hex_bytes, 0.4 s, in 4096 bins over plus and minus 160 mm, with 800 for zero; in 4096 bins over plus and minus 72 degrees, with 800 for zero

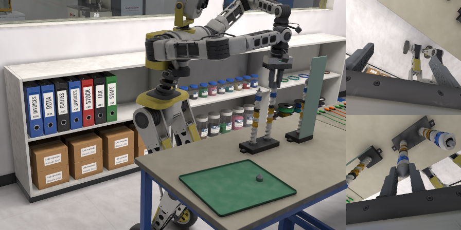R 443 465 1610, 0 100 0, -96 0 -28, 23. L 522 409 1929, 0 100 0, -56 0 -83, 110. Base. Camera 741, 2 36 93, 100 -4 0

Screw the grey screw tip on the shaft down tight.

7FD7FC803803803D50FFF800800800800800800000800800800
